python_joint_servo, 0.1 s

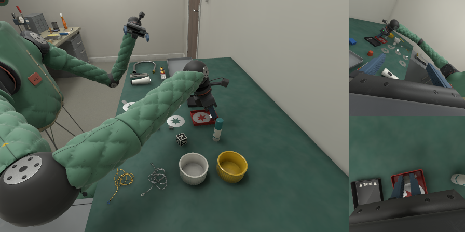R joints 92 57 -89 100 -109 76 52, 884 -381 23, 42 -6 -91, -13 -99 0, 17. L joints 38 25 -4 121 -71 79 -3, 645 135 225, -2 -100 -9, -93 -1 38, 110. Torso joints 519. Camera 589 -881 471, 19 75 -63, 97 -26 -1
right.servo_j([1.604, 0.998, -1.557, 1.739, -1.894, 1.328, 0.911])
right.gripper.move(0.017)
left.servo_j([0.668, 0.438, -0.077, 2.104, -1.240, 1.382, -0.056])
left.gripper.move(0.110)
torso.move(0.519)

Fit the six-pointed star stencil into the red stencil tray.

right.servo_j([1.602, 0.992, -1.558, 1.731, -1.887, 1.335, 0.906])
right.gripper.move(0.000)
